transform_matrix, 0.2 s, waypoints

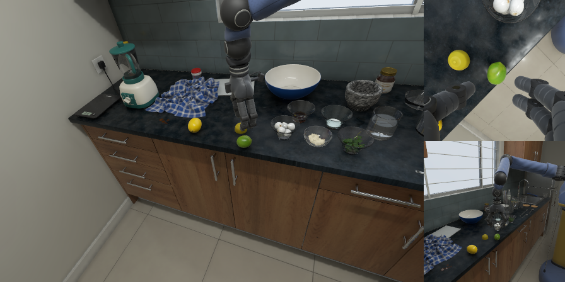R 795 -515 132, 0 0 -100, -63 78 0, 58, tips 0 -41 177, 15 40 178, -15 40 178. Camera 570 125 641, 37 -65 -66, -91 -38 -14
matrix: -0.780 -0.626 -0.002 0.795 -0.626 0.780 0.004 -0.515 -0.001 0.004 -1.000 0.132; gripper: 0.058; thumb: 0.000 -0.041 0.177; index: 0.015 0.040 0.178; middle: -0.015 0.040 0.178

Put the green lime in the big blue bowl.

matrix: -0.812 -0.584 -0.003 0.795 -0.584 0.812 0.005 -0.515 0.000 0.005 -1.000 0.116; gripper: 0.059
